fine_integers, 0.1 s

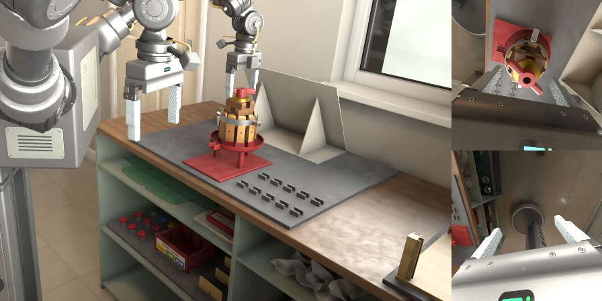R 301 -320 327, 0 0 -100, -57 -82 0, 110. L 553 235 255, 0 0 -100, 77 64 0, 100. Base. Camera 319 -1095 598, 14 92 -38, 99 -12 8
30058,-32030,32742,-29951,9372,0,11000,55313,23537,25548,13315,28447,42,9963,0,0,0

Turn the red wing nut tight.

30056,-32019,32762,-29952,9375,-1,11000,55258,23567,25514,10725,29530,35,5963,-4,0,2
